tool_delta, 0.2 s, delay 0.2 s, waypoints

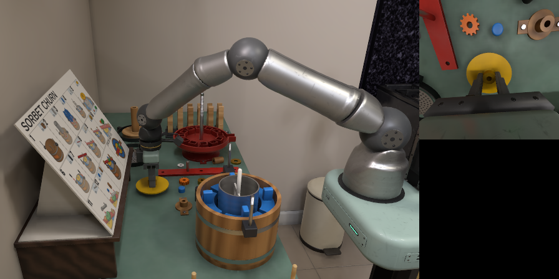R -167 602 985, 0 100 0, 14 0 -99, 27. Base. Camera 632, 1 41 91, 100 -3 0

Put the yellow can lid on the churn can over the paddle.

R516522421500500500490 B500501500
